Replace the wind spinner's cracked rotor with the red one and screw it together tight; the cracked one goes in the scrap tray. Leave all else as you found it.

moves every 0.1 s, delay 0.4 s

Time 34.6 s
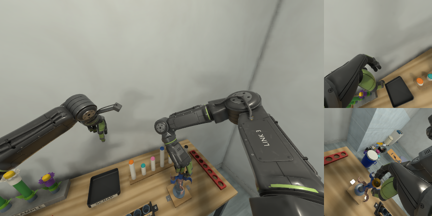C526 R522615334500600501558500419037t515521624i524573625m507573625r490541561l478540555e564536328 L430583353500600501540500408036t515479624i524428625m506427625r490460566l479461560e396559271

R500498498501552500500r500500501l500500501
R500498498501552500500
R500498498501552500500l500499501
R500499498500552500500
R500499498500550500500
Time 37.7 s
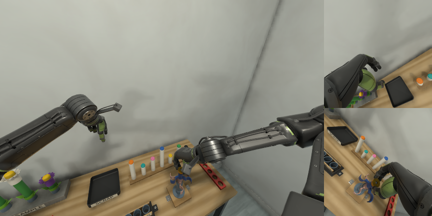C526 R522615335500600501440499580022t515528624i524565626m507565625r490540558l479540552e605535302 L430583353500600501540501408036t515479624i524428625m506427625r490460566l479461560e396559272

R500499499500488500500
R500499498500487500500
R501499498500487500500e475470503
R501499500500488500500e480479503
R500499500501488500500
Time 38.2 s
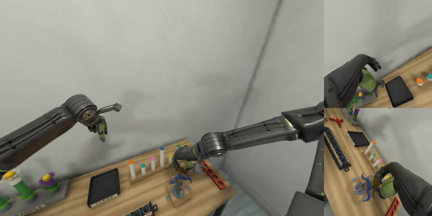C526 R522616334501600500419500559021t516528624i524565625m506564625r490542557l478542551e603528300 L430583353500600501540500408036t515479624i524428625m506427625r490460566l479461560e395559272

R500499500501483500500
R500499499500475500500t498520494
R500499499499470500500t497518494i499489497m501492497
R500499499499467500500t497520493m501491496
R499499499499461500500t498519494i498488497
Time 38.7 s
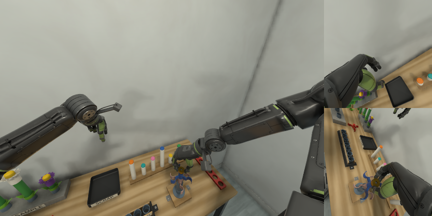C526 R522615334501600501408501538021t517528624i524565625m505563625r490543556l478542551e598519301 L430583353500600501540500408036t515479624i524428625m506427625r490460566l479461560e396559272

R499499499499454500500i498488496
R499499499499450501500m499489496
R500499499499448501500e461496531
R500499499499447500500
R499499499500447500500
